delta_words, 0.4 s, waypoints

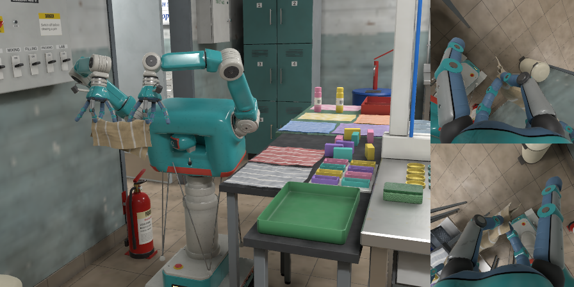R -457 315 1720, -8 95 -29, 26 31 92, 1, tips 0 -6 121, 83 0 119, 0 8 121, -75 0 122. L -253 314 1658, -8 95 -30, -27 -31 -91, 0, tips 0 5 122, 75 0 122, 0 -8 122, -75 0 122. Base. Camera 509, -1 24 97, 100 3 0

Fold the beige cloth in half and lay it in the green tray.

R down 1 near 1 tipaway 0 close 1t500518488i502500499m500475481r500500500 L down 1 near 1t500481486i500500500m500527478r500500500 B630500502
